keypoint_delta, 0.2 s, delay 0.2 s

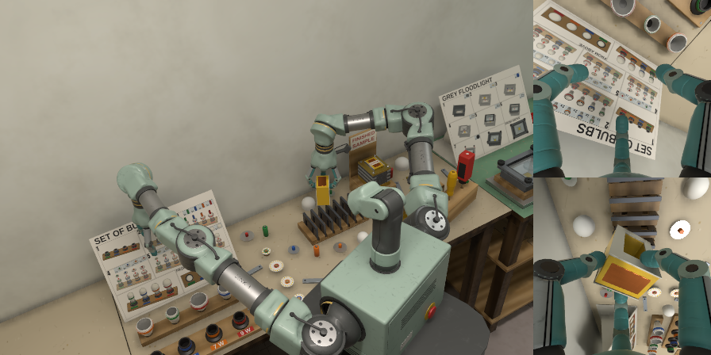R 66 1134 1336, -7 100 7, -11 6 -99, 46, tips 0 -29 145, 27 16 145, -29 15 146. L -448 1046 1036, 0 100 0, -5 0 -100, 84, tips 0 50 147, 43 -25 146, -43 -25 146. Base. Camera 1344, -7 63 77, 99 12 0

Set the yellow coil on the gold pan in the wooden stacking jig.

R642498470482503477511500506t499526488i462484478m542480472 L500500499500500497501499506i499500500m501500500 B500500500
